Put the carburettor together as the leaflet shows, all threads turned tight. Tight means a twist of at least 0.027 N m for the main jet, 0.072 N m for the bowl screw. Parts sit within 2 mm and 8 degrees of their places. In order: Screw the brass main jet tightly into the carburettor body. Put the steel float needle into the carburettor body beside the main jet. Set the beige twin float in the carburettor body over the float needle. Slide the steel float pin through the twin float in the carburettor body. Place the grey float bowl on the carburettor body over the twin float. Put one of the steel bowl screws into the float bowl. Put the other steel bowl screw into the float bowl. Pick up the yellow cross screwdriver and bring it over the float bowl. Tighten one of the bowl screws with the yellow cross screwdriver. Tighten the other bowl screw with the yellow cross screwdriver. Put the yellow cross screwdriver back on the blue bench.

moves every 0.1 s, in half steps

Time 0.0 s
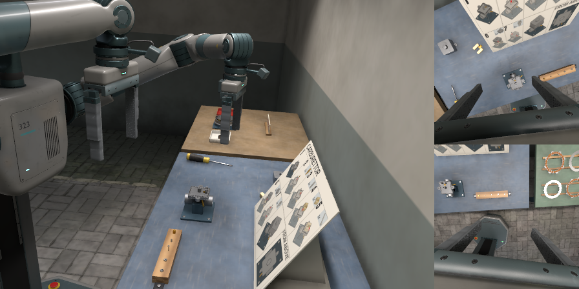C522 R452577435500600500471500404128e390524377 L518597515500600500471500404128e475544588

R498498501 L498498501
R498496501 L498496501
R498488501e504492501 L498488501e503492495
R496476501e504480501 L498476501e503480495
R496462501e504466501 L498462501e503466495
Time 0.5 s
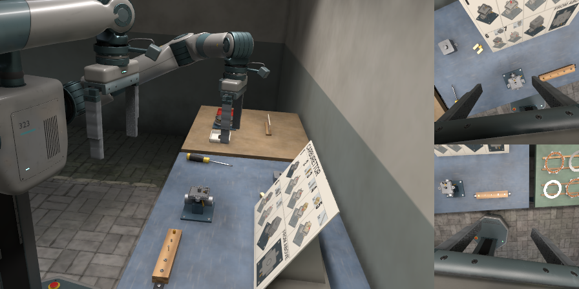C522 R452576434499600500471500404128e390523377 L518595515500600500471500404128e475542588

R496450501e504456501 L496450501e503456495
R498438501e505448503 L496438501e502448493
R498434501e505444503 L496432501e502444493
R498434501e505442503 L498434501e502442493
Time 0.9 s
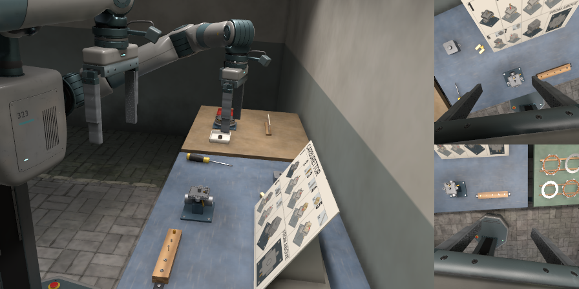C522 R452567434500600500471500404128e390515377 L518587515500600500471500404128e475534588

R498436501e505442503 L498434501e502442493
R498438501e505444503 L498438501e502444493
R498442501e504446501 L498442501e503446495
R496442501e504446501 L498442501e503446495
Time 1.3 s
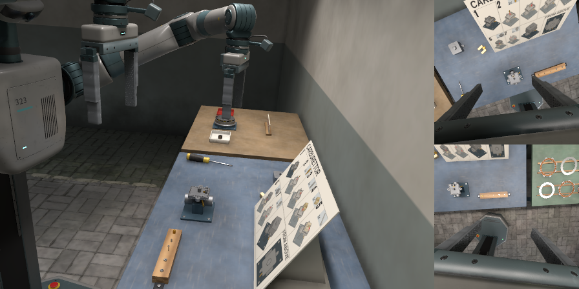C522 R452557434499600500471500404128e390505378 L518577515500600500471500404128e475525588

R496442501e504446501 L498442501e503446495
R496444501e504446501 L496442501e503446495
R498442501e504446501 L496442501e503446495
R498444501e506446500 L496444501e503448497
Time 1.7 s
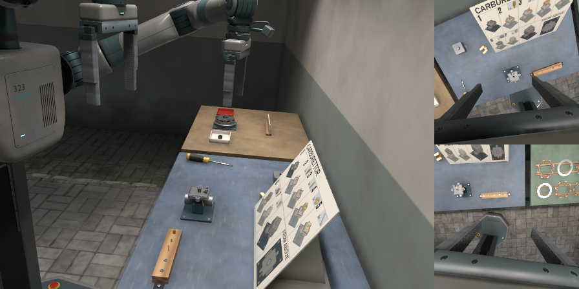C522 R452548434500600500471500404128e390496378 L518567515500600500471500404128e475515588

R498440501e507444502 L498440501e503446495
R499440502e507444502 L498440501e503446495
R499442502e504444501 L498440501e503446495
R496442501e504444501 L496442501e503444495
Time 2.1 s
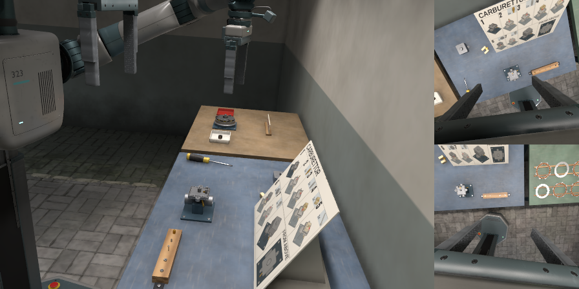C522 R452539435500600500471500404128e390487378 L518558515500600500471500404128e475506588

R496442501e504444501 L496442501e503444495
R496440501e504446501 L498442501e503444495
R498442501e506446500 L498442501e503446495
R498444501e506446500 L498444501e503446495
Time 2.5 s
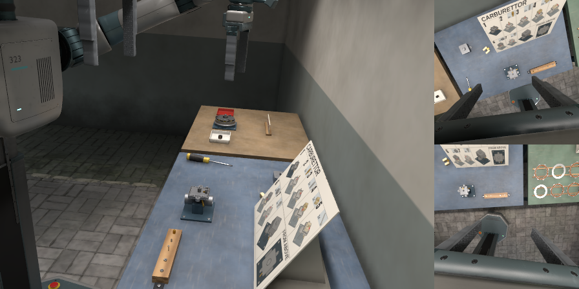C522 R452529435500600500471500404128e390477378 L518549515500600500471500404128e475497588

R498450501e506448498 L498450501e503450497
R496460501e506456498 L497460503e504458499
R496474501e506470498 L496472501e503472497
hold
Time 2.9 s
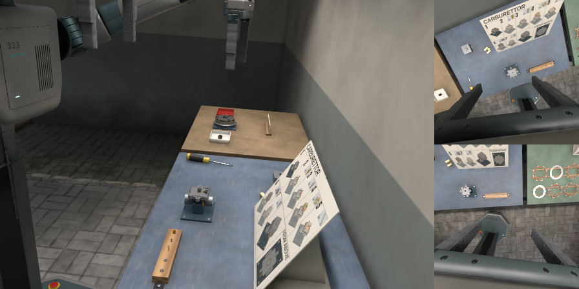C522 R452523435500600500471500404128e390470377 L518542515500600500471500404128e475489588

L498492501
hold
R498496501
hold
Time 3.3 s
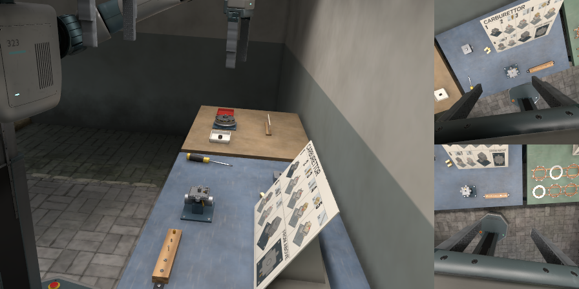C522 R452522434499600500471500404128e390469377 L518542515500600500471500404128e475489588

hold
B502501500
B509506500
B520512500
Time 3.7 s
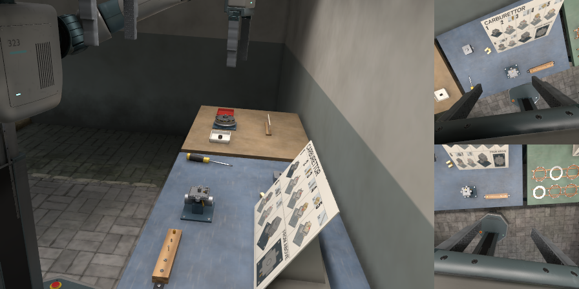C522 R453522435500600500471500404128e392469378 L519541516500600501471501404128e477489589

B530518499
B538523499
B543526500
B545527500
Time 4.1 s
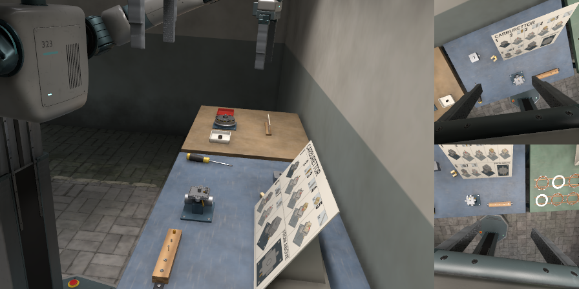C522 R475523440499600500471500404128e410469382 L541542521500600500471500404128e495489592

B544526499
B539524499
B532519500
B523513500
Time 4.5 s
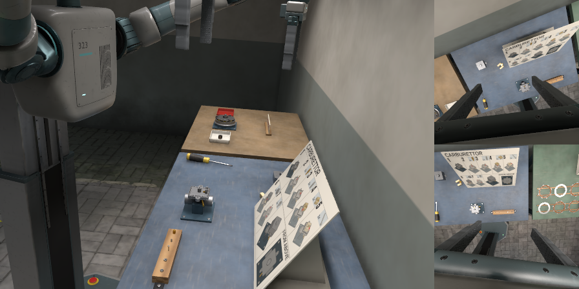C522 R493522445499600500471500404128e429469387 L559542526500600500471500404128e514488598

B512507500
hold
hold
hold
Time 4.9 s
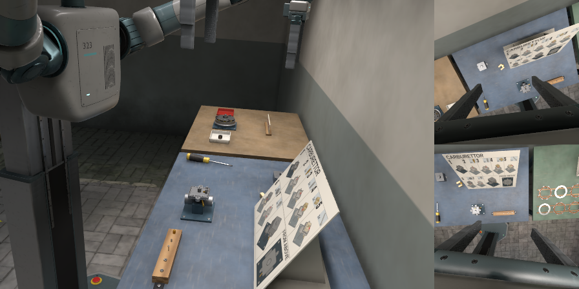C522 R494522445499600500471500404128e432469388 L560542526500600500471500404128e518488599

hold
hold
hold
hold
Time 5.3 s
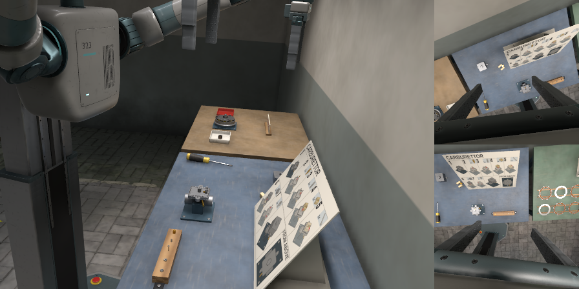C522 R495523445499600500471500404128e432469388 L561542526500600500471500404128e518489598

hold
hold
hold
hold
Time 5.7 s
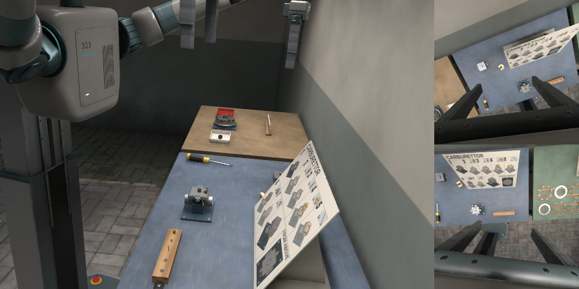C522 R494522445500600500471500404128e432469388 L560541526500600500471500404128e518488599

hold
hold
R494526508500502500460
R490554515500504500460
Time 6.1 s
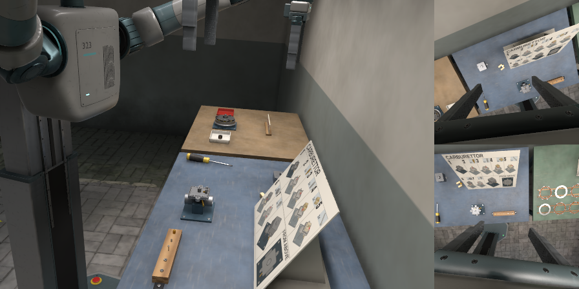C522 R494524446500600500470500404099e432469388 L561542526500600500471500404128e518489598

R486592523500506500460e517526489
R485616527500508500460e524532489
R484634532500510500460e530536489
R483640534500512500465e539540492
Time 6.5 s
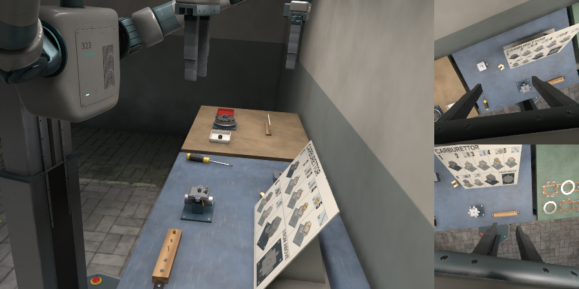C522 R492543450499600500466500406048e435473386 L560542526500600500471500404128e518489598

R482644537500512500500e544542495
R482644537502510499500e550544500
R482644537502510499500e556546504
R481642535502510499500e561550509
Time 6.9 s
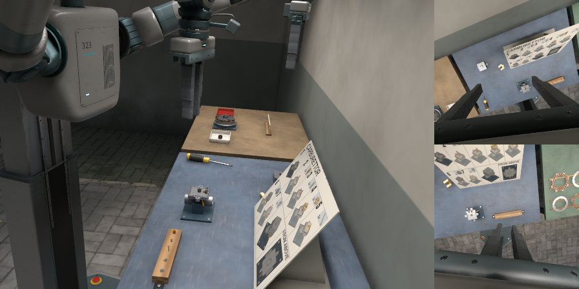C522 R490566455499600500460499408024e443480386 L560542526500600500471500404128e518488598

R481642535500510500500e567554514
R481642535500510500500e570560519
R482644537502510499500e574564524
R482642537501510498500
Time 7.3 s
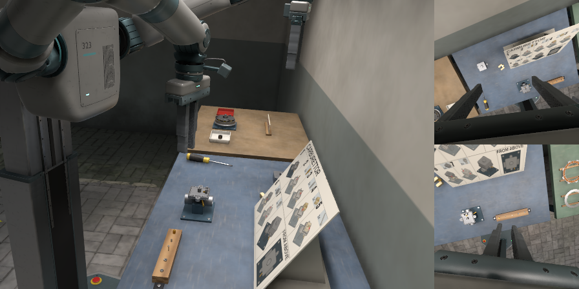C522 R487590461499600500455499411024e454488389 L560542526500600500471500404128e518489598

R482642537501510498500
R479642535499510498500
R481644535500512500500e575596536
R481644535500512500500e572602539
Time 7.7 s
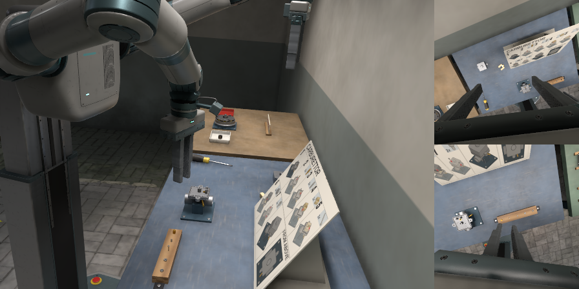C522 R485613466499600499449499414024e467502394 L560542526500600500471500404128e518488599

R482644537502510499500e566610539
R481642535502510499500e557620537
R482636532501510498500e548622534
R485626527501508498500
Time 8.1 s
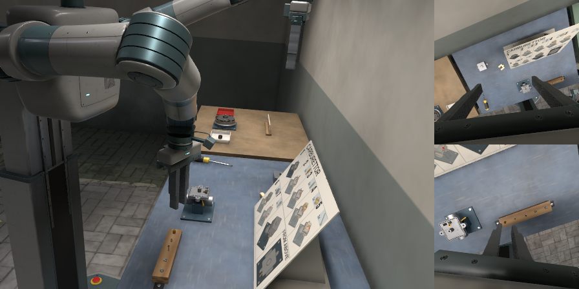C522 R482636472499600500445499417024e477520401 L560542526500600500471500404128e518489599

R489606520499506498500e521612515
R493584511e504604499
R495554504e496576493
Re495538491
